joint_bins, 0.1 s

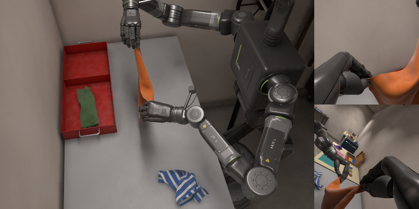R joints 79 32 -35 78 114 -80 -36, 504 -94 444, 6 55 -84, 9 83 55, 0, tips 15 45 125, 22 51 126, 5 49 126, -13 47 122, -28 49 109. L joints 70 58 -74 127 13 -43 99, 502 102 287, 47 -56 -68, -82 -1 -57, 0, tips 12 -48 122, 22 -51 126, 4 -52 128, -13 -47 122, -27 -48 109. Torso joints 359. Base. Camera 572 825 1234, -10 -61 -79, -99 16 0

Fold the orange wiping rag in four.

124 129 131 124 130 126 120 0 128 128 128 128 128 128 128 128 128 128 128 128 128 128 128 140 125 123 124 141 121 113 0 128 128 128 128 128 128 128 128 128 128 128 128 128 128 128 128 128 128 128
